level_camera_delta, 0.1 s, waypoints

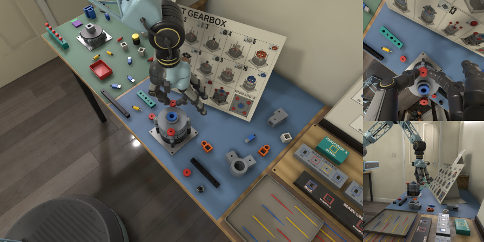R -41 624 453, 0 100 0, 99 0 -11, 15, tips 0 -21 175, 30 99 175, 0 18 178, -30 100 175. Camera 746, -2 86 52, 100 2 0

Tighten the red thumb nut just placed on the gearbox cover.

R500501501500500500485t500519492i500500500m500471487r500500500
